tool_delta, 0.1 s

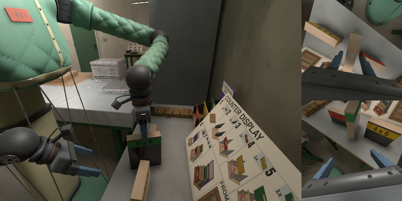R -217 393 338, 62 71 33, 57 -12 -82, 110. L -39 340 413, 2 99 -11, -16 11 98, 53. Base. Camera 500, -2 44 90, 100 4 0

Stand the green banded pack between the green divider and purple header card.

R500500500500500500500 L500500500500499500474 B500500500
